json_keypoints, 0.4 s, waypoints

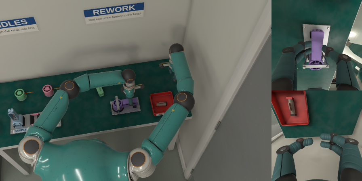R 642 -353 946, 2 -4 -100, 96 29 1, 16, tips 0 -17 129, 12 16 131, -12 16 131. L 497 -123 865, -7 -2 -100, -95 -29 7, 22, tips 0 20 145, 12 -19 145, -12 -19 145. Base. Camera -318 -262 2429, 49 6 -87, 12 -99 0
{"right": {"points": [639.8, -348.2, 1065.8, 624.8, -358.1, 945.8, 659.6, -347.6, 946.1], "thumb": [0.0, -17.4, 129.0], "index": [11.5, 16.1, 130.5], "middle": [-11.5, 16.1, 130.9]}, "left": {"points": [505.2, -120.7, 984.4, 477.2, -128.8, 866.1, 517.3, -116.6, 863.3], "thumb": [0.0, 20.1, 144.9], "index": [11.5, -19.0, 144.8], "middle": [-11.5, -19.0, 144.8]}, "base": [0.0, 0.0, 0.000]}

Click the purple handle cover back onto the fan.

{"right": {"points": [640.7, -348.5, 1065.9, 625.9, -358.3, 945.9, 660.2, -348.0, 946.2], "thumb": [0.0, -17.3, 129.0], "index": [11.5, 16.2, 130.4], "middle": [-11.5, 16.2, 130.8]}, "left": {"points": [505.0, -121.2, 973.2, 483.8, -127.1, 854.5, 509.9, -119.3, 852.6], "thumb": [0.0, -15.9, 124.9], "index": [11.5, 11.0, 129.7], "middle": [-11.5, 11.1, 129.8]}}
